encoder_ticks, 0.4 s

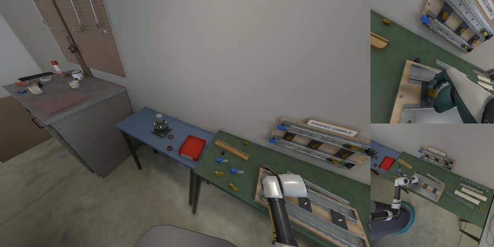R joints 3 17 102 -9 -79 47, 438 -387 39, 0 1 -100, 72 -69 -1, 13, tips 11 32 123, 22 60 125, 3 60 125, -10 43 56, -22 41 51. Torso joints 445. Base. Camera 75 14 698, 75 16 -64, 20 -98 0
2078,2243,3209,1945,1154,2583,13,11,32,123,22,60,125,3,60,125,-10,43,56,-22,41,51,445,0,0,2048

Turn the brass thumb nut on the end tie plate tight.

2154,2167,3118,1774,1030,2800,0,24,69,104,20,41,116,5,40,115,-10,43,56,-22,41,51,445,0,0,2048
